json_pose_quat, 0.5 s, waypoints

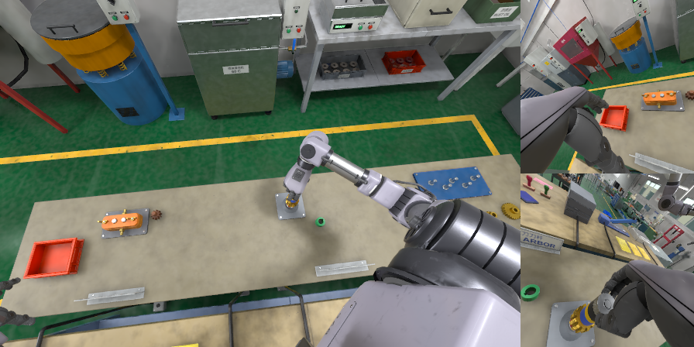R 294 -346 193, 0 0 -100, -24 97 0, 31, tips 14 24 124, 22 69 126, 5 70 125, -11 40 62, -27 38 56. L 593 425 360, 0 0 -100, -100 0 0, 96, tips 15 12 123, 26 -105 124, 5 -106 125, -16 -106 122, -40 -102 103. Base. Camera 201 -43 990, 29 -30 -91, -72 -69 0
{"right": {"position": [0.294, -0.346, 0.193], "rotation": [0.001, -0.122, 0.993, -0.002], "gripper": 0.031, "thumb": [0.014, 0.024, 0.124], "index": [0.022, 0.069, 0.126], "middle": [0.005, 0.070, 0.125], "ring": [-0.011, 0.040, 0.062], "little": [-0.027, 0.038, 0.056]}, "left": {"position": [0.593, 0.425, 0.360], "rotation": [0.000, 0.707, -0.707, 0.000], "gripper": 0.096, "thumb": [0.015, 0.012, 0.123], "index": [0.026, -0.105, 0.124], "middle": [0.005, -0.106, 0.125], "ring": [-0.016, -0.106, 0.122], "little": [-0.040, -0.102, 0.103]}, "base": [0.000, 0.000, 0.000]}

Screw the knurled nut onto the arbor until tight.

{"right": {"position": [0.294, -0.346, 0.194], "rotation": [0.001, 0.381, 0.925, -0.002], "gripper": 0.017, "thumb": [0.020, 0.064, 0.107], "index": [0.020, 0.046, 0.118], "middle": [0.005, 0.049, 0.116], "ring": [-0.011, 0.041, 0.057], "little": [-0.027, 0.038, 0.053]}, "left": {"position": [0.593, 0.425, 0.359]}}
